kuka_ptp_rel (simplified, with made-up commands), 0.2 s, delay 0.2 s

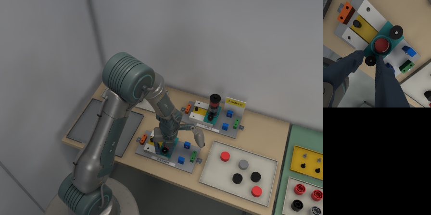R joints 8 30 131 0 20 137, 425 -54 68, -1 0 -100, 57 -82 -1, 35. Torso joints 249. Base. Camera -148 -421 1261, 50 35 -79, 55 -84 -2

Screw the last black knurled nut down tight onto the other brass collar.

PTP_REL {A1 -0.82, A2 0.13, A3 -0.18, A4 0.78, A5 0.12, A6 -23.26}
